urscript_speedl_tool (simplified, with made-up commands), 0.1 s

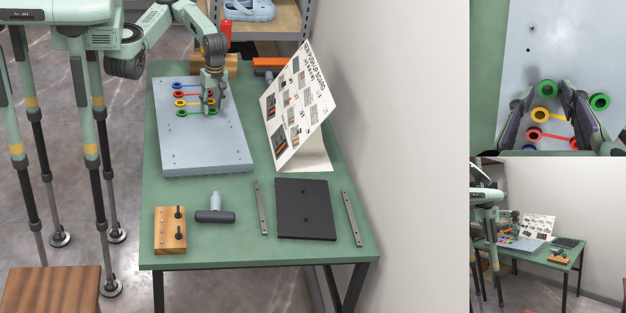R -9 1128 1621, 0 100 0, -91 0 -42, 48. Base. Camera 1197, 4 64 77, 100 -6 0

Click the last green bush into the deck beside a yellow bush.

speedl(in_tool([0.000, 0.000, 0.000, 0.00, 0.00, 0.00]), a=5)
rq_move(212)
set_base([0.000, 0.000, 0.00])
